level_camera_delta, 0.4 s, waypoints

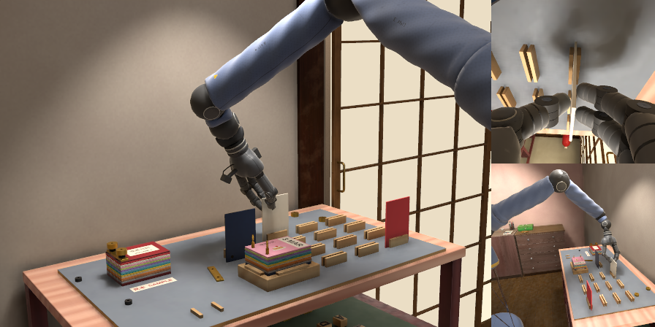R 48 427 1588, 41 87 28, -57 0 82, 5, tips 0 -14 177, 15 13 178, -15 13 178. Base. Camera 552, 0 20 98, 100 2 0

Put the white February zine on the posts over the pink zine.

R500497500499500500495t500511495i500491497m500491497 B500500500
